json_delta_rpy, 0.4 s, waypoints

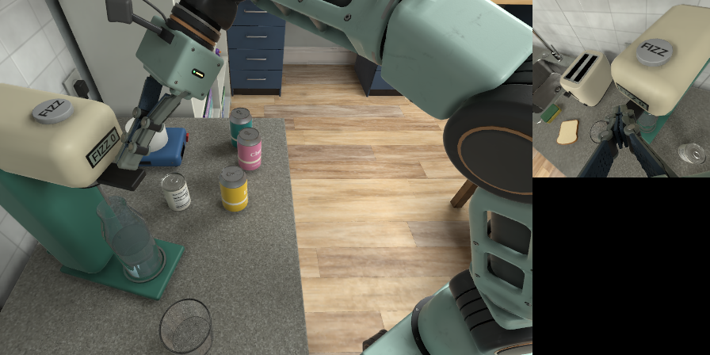R 452 379 391, -9 67 -74, 99 12 0, 0. Camera 90 384 693, 56 -37 -74, -53 -85 2

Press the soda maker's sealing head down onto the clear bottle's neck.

{"arm": {"position": {"x": -0.1, "y": 1.9, "z": -43.9}, "rotation": {"roll": 0.3, "pitch": -0.1, "yaw": 0.0}}}
